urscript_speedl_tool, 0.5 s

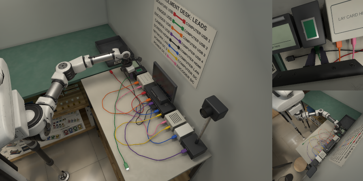R -32 944 961, 15 99 8, 45 0 -89, 16. Base. Camera 976, 0 75 66, 100 -1 0

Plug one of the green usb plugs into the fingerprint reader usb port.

speedl(in_tool([0.018, -0.001, 0.002, 0.00, 0.00, 0.00]), a=5)
rq_move(255)
set_base([0.000, 0.000, 0.000])
